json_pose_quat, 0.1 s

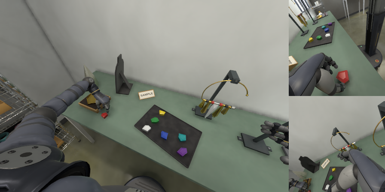R 334 -279 355, 20 94 -28, 95 -26 -16, 96, tips 15 -12 123, 21 106 124, 4 106 125, -13 107 122, -28 104 102. L 438 439 52, -29 0 -96, 0 100 0, 31, tips 15 -15 125, 15 -78 126, 6 -44 74, -10 -41 66, -21 -39 59. Base. Camera 128 25 619, 68 22 -70, 31 -95 0
{"right": {"position": [0.334, -0.279, 0.355], "rotation": [0.414, -0.663, -0.448, -0.434], "gripper": 0.096, "thumb": [0.015, -0.012, 0.123], "index": [0.021, 0.106, 0.124], "middle": [0.004, 0.106, 0.125], "ring": [-0.013, 0.107, 0.122], "little": [-0.028, 0.104, 0.102]}, "left": {"position": [0.438, 0.439, 0.052], "rotation": [0.147, 0.000, -0.989, -0.001], "gripper": 0.031, "thumb": [0.015, -0.015, 0.125], "index": [0.015, -0.078, 0.126], "middle": [0.006, -0.044, 0.074], "ring": [-0.010, -0.041, 0.066], "little": [-0.021, -0.039, 0.059]}, "base": [0.000, 0.000, 0.000]}

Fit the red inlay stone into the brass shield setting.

{"left": {"position": [0.431, 0.440, 0.037], "rotation": [0.146, 0.000, -0.989, 0.000]}}
